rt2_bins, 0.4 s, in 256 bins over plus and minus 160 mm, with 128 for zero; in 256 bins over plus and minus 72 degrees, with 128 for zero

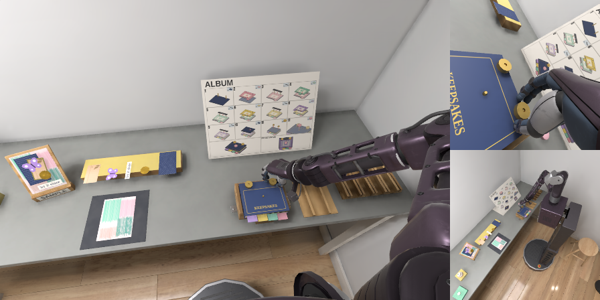R 415 -254 928, 0 0 -100, 87 49 0, 27, tips 7 19 104, 22 57 105, 8 62 106, -8 35 49, -19 34 44. Base. Camera 122 -21 1575, 57 -14 -81, -24 -97 0

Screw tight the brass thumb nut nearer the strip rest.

0 128 128 129 128 128 156 163 129 129 128 127 128 128 127 125 127 128 127 131 128 128 130 128 128 128
